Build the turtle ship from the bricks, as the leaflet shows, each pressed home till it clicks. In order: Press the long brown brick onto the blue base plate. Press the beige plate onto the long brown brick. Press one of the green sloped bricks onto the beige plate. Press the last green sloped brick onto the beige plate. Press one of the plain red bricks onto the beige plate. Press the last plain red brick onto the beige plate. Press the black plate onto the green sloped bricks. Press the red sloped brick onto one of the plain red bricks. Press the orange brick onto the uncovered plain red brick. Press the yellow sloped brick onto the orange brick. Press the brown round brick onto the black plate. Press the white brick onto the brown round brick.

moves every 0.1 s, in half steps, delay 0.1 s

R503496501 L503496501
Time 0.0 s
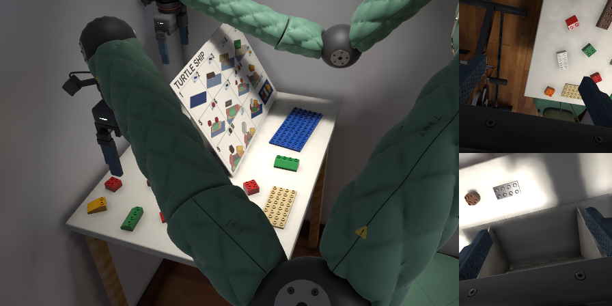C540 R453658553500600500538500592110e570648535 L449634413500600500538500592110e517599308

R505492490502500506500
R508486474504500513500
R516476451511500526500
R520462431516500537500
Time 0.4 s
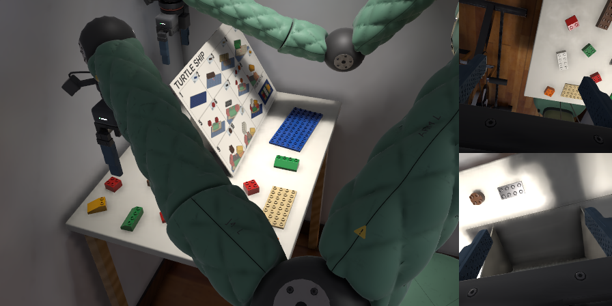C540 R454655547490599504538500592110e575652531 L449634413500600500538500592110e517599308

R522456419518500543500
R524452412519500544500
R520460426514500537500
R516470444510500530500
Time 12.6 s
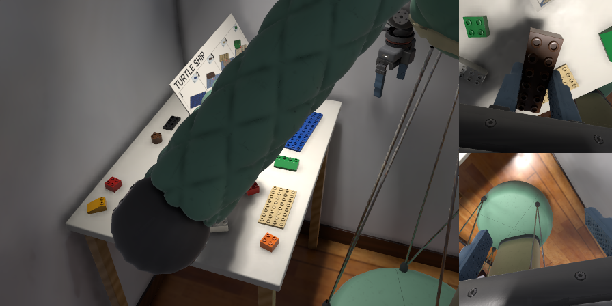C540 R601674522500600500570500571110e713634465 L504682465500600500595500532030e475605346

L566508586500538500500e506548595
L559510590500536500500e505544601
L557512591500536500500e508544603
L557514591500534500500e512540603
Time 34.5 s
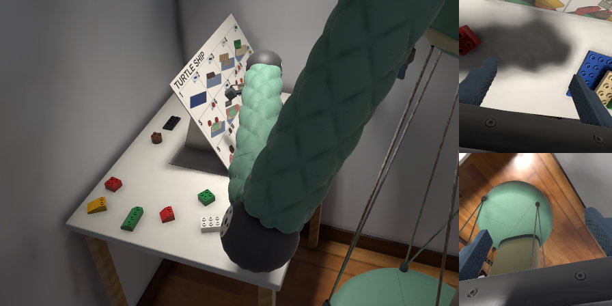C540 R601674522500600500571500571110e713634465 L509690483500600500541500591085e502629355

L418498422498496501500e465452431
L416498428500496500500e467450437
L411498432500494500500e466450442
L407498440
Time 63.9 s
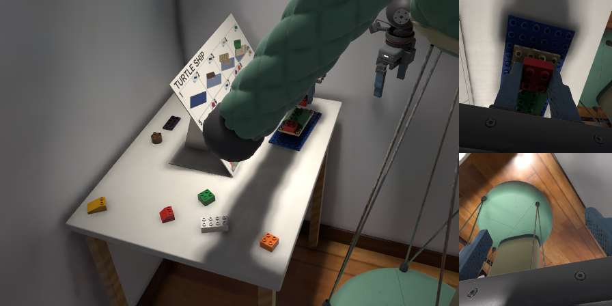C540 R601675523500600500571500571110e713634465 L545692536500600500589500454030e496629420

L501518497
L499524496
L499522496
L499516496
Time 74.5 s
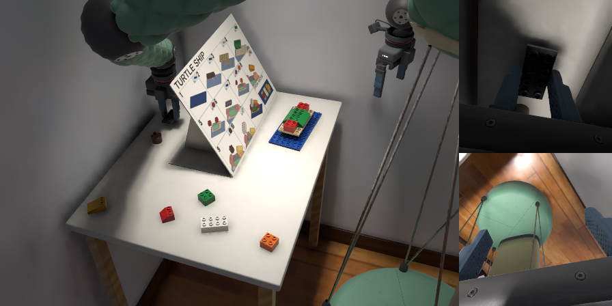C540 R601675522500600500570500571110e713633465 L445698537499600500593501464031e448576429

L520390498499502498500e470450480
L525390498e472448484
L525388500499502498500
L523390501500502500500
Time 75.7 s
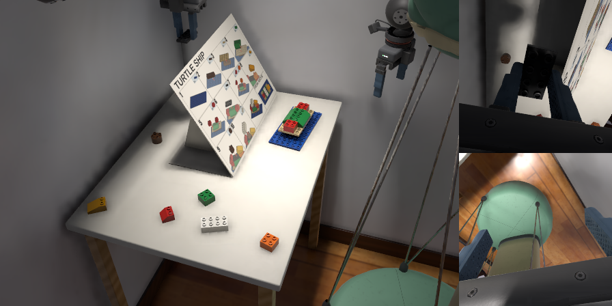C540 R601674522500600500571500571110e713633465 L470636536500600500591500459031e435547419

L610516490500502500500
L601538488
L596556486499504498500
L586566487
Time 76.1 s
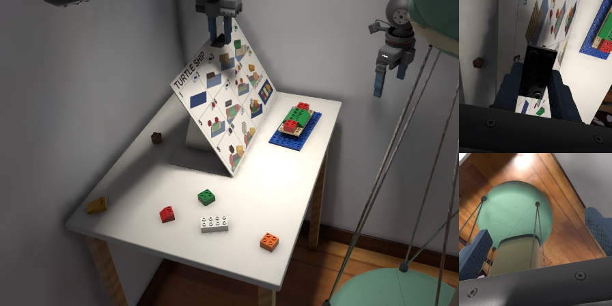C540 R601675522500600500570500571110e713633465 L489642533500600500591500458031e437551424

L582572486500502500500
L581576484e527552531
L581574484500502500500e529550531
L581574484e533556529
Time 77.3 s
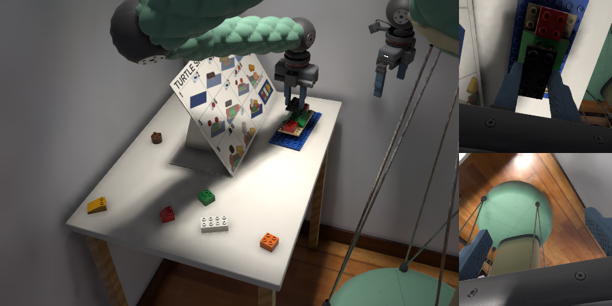C540 R601675522500600500570500571110e713633465 L539692525500600500589500454031e459588441

hold
L501500497
hold
hold
L499504498
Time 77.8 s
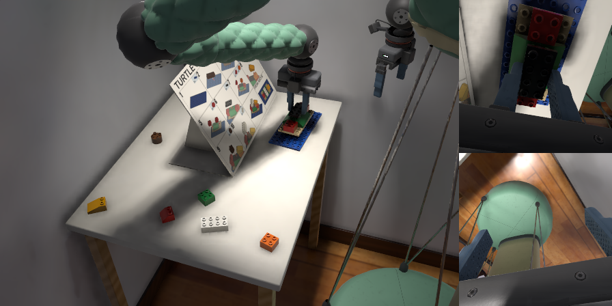C540 R601675522500600500570500571110e713634465 L539694525500600500589500454031e460589441

L497508499
L499508498
L499504498
L497502499
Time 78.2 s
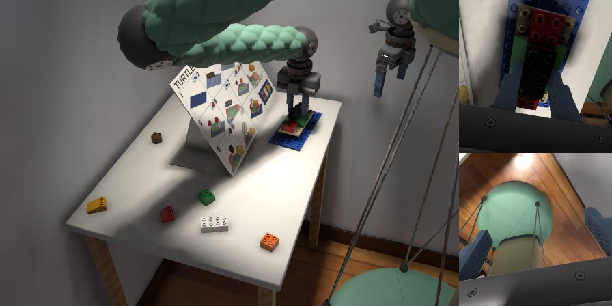C540 R601675522500600500571500571110e713634465 L539695525500600500589500454031e461590441

L497500497
L501498496
L503500495
L501506497
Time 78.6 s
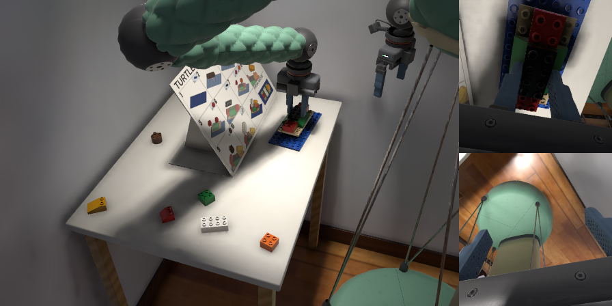C540 R601675522500600500571500571110e713634465 L539696525500600500589500454031e461590440

L500514500
L500524500
L500530500
L499526498
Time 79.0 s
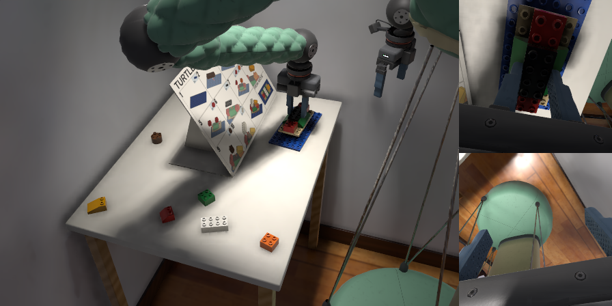C540 R602674522500600500570500571110e713633465 L539697525500600499589500454031e461591441

hold
hold
hold
L499514498
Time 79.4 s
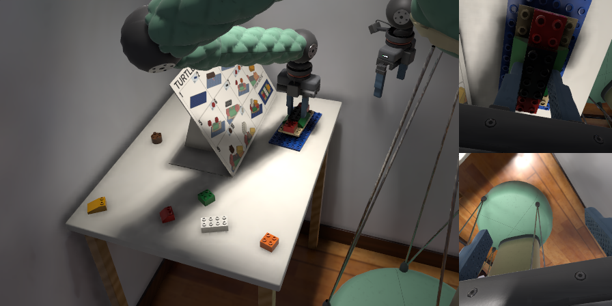C540 R601675522500600500570500571110e712634465 L539697525500600499589500454031e461591441

L499504498
L500500500
L500498500502500499515
L501498497
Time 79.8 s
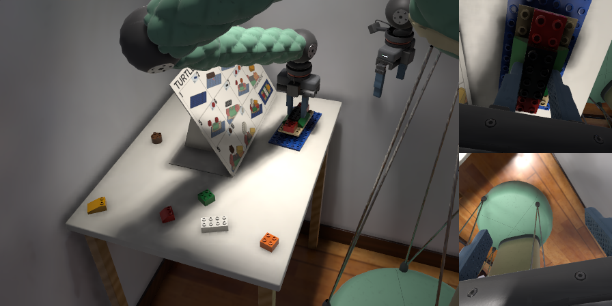C540 R601675523500600500571500571110e713634465 L539697525500600500589500454031e461591440

hold
hold
L499492498500500500508
L499476496e492484507
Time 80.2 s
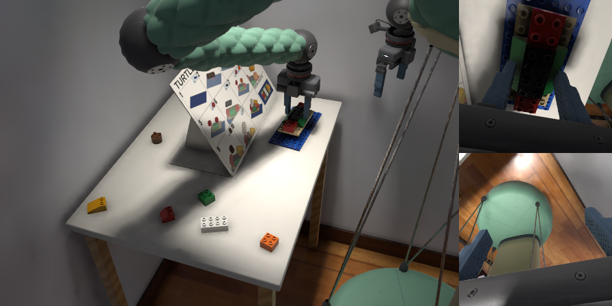C540 R601674522500600500571500571110e713634465 L539696525500600500589500454054e461591440

L494460489500504500500
L478462459500518500500
L463470426500532500500
L451482407500538500500
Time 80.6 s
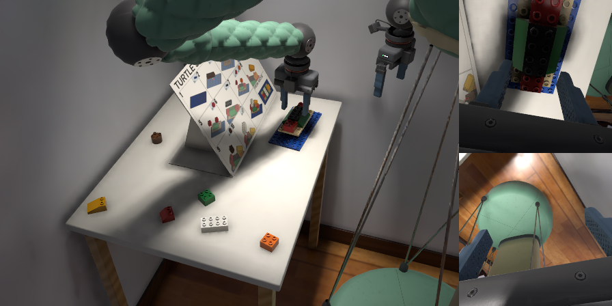C540 R601675523500600500570500571110e713634465 L535689517500600500582500443054e454584434

L445494400500542500500e451450432
L441498403500540500500e455448433
L438498405500536500500e458448428
L434500408500532500500e463450424
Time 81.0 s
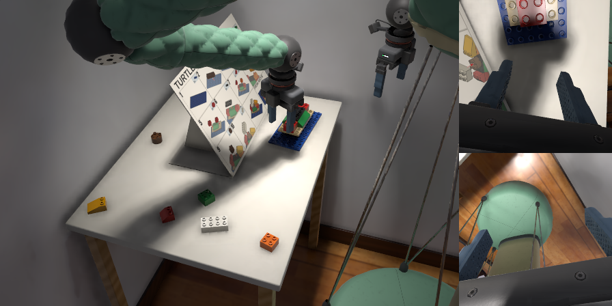C540 R601674522500600500571500571110e713633465 L522689496500600500562500422054e444573418

L429500411500530500500e466450421
L427498417498524501500e470450421
L420498416498520501500e473450418
L420498423500518500500e479450421
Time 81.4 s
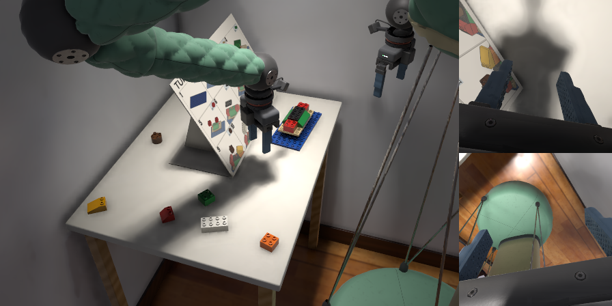C540 R601674522500600500571500571110e713633465 L506689478500600500546500411054e437562400

L417500426500516500500e486456416
L414502429500512500500e496474398
L410504430498510501500e502480403
L409506433499508503500e500470422
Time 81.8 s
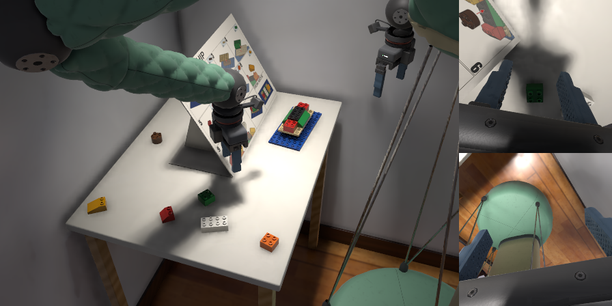C540 R601674522500600500570500571110e713634465 L487690462501600500537500407054e436555379

L406506442501506502500e499464439
L407508446e506478435
L407508446500502500500e513488429
L408510444500502500500
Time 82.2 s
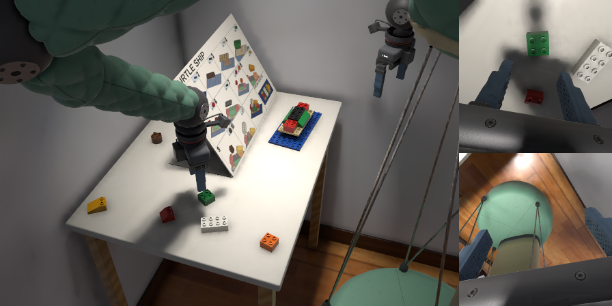C540 R601674522500600500570500571110e713633465 L466692449500600500534500406054e437549364

L414510448500502500500
L437518462
L464524480499502503500
L487518494
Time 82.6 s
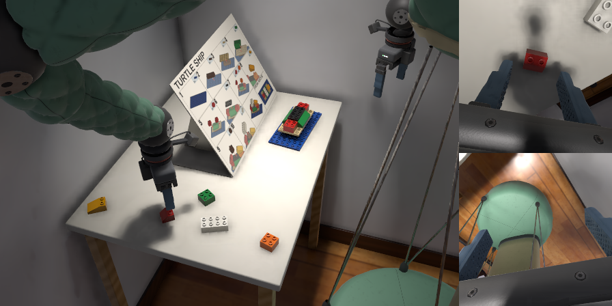C540 R601674522500600500571500571110e713633465 L451696441500600500533500405054e438548358

hold
hold
hold
hold
hold
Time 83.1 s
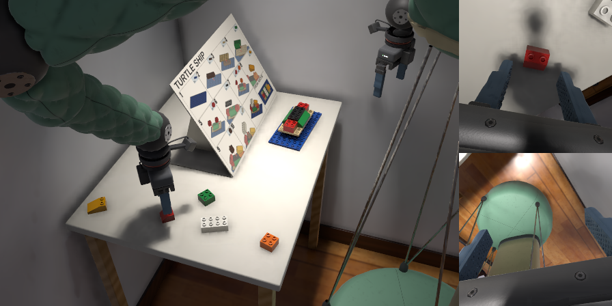C540 R601674522500600500570500571110e713633465 L451697441500600500532500405054e438548358

L504496501
L505496503
hold
hold
hold
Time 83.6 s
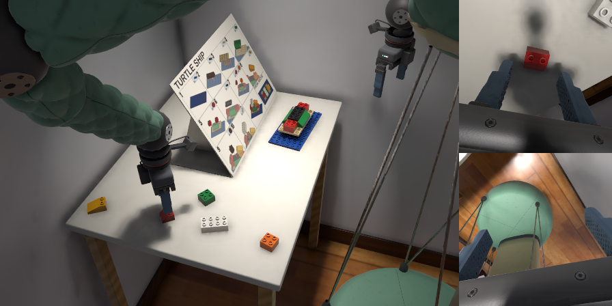C540 R601674522500600500570500571110e713633465 L451697441500600500532500405054e438548359

L502508499
L502522499
L503534497
L504538499
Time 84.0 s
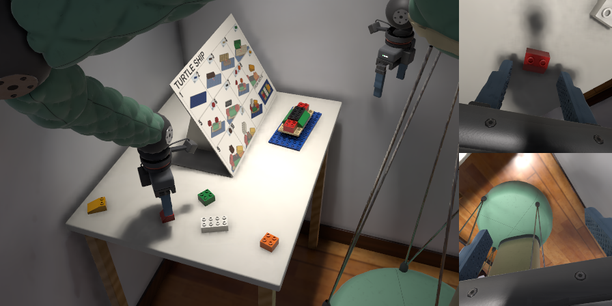C540 R601674522500600500571500571110e713633465 L451701441500600500532500405054e438551361

L504534499
L503522501500498500460
L502510499500498500460
L502500499502500499460
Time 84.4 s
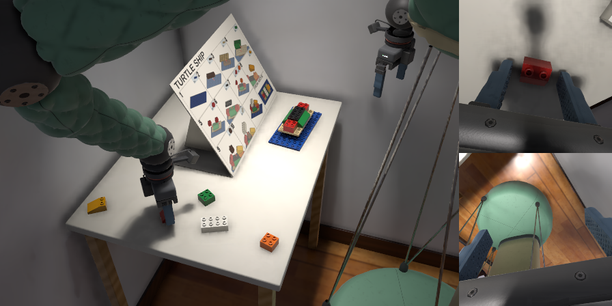C540 R601674522500600500570500571110e713633465 L451708441500600500533500406054e439555363

L502496499500500500460
L502496499500500500469e497498509
hold
L503494501
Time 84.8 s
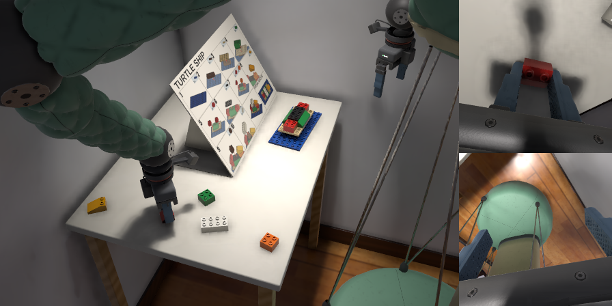C540 R601674522500600500570500571110e713633465 L451708441500600500533500406030e438554364

L503478501
L504460501
L520440510500492500500
L542432524500480500500
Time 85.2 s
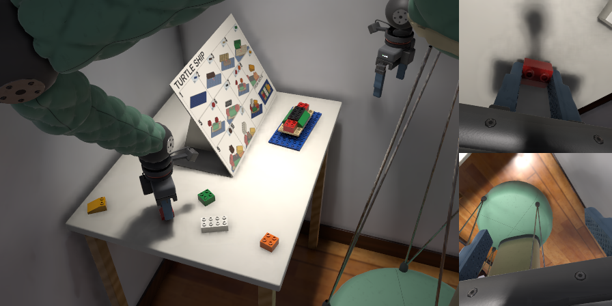C540 R601674522500600500570500571110e713633465 L452703441500600500533500406030e438551360

L566446542500470500500
L581466554500462500500e497520530
L591476561500458500500e497530543
L589478561500460500500e500536546
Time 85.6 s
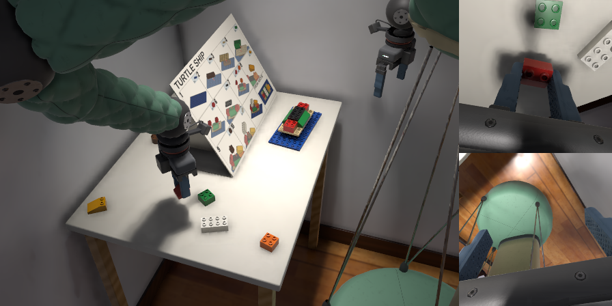C540 R601674522500600500571500571110e713634465 L466693451500600500555500417030e438553364

L586482558500464500500
L587484560500466500500
L588486564500470500500
L589488566500474500500e506546570
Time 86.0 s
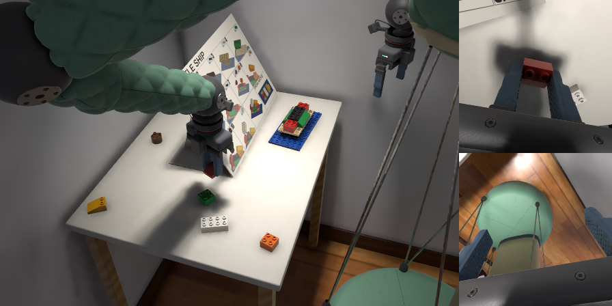C540 R601674522500600500570500571110e713634465 L485689464500600500575500434030e439563374

L585492569500480500500e508544577
L582496572500484500500e513548578
L578496571500486500500e516546581
L580498573500488500500e519546584
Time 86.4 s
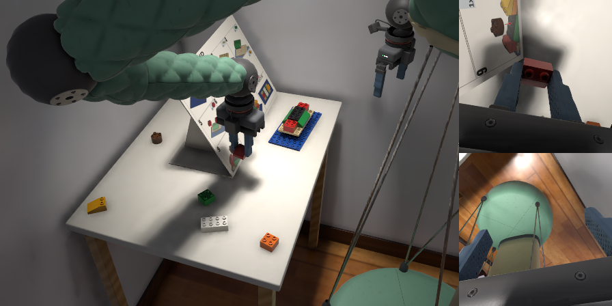C540 R601675522500600500570500571110e713634465 L502688479500600500584500446030e442573391

L577496574502490499500e523544585
L578496578502492499500e527544590
L572494580
L571494582500498500500
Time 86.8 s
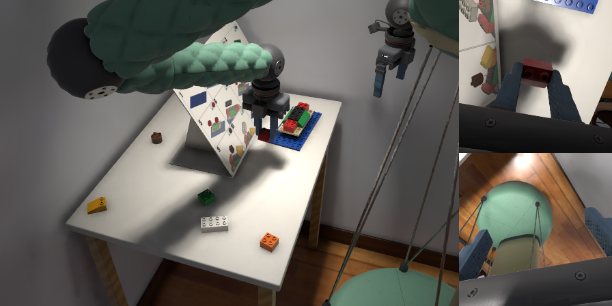C540 R601674522500600500571500571110e713634465 L519688495500600500588500452030e447582410

L568494579500498500500
L561496573e536526585
L544508551501498502500e529520562
L524520530
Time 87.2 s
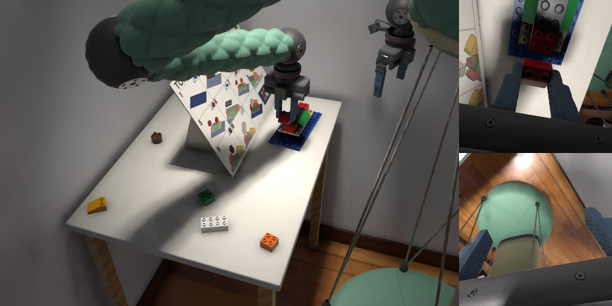C540 R601675522500600500570500571110e713634465 L531688510500600500588500453030e453587423

L509516510
hold
hold
hold
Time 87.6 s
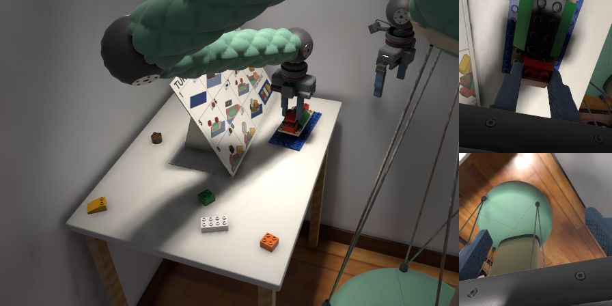C540 R601675522500600500570500571110e713633465 L534691514500600500589500454030e456590428

hold
hold
L501498497
L499500496
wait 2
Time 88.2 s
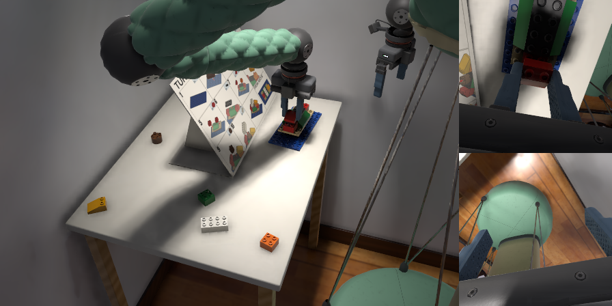C540 R601675522500600500571500571110e713634465 L534691514500600500589500454030e456590427

hold
L500502500
L501506502
L501510502
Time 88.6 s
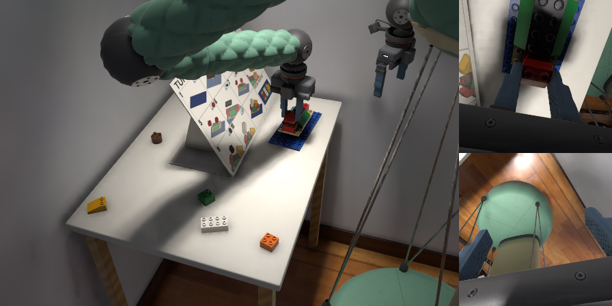C540 R601675522500600500570500571110e713634465 L534692514500600500589500454030e456590428

L500510500
L502508499
L502506499
L500502500
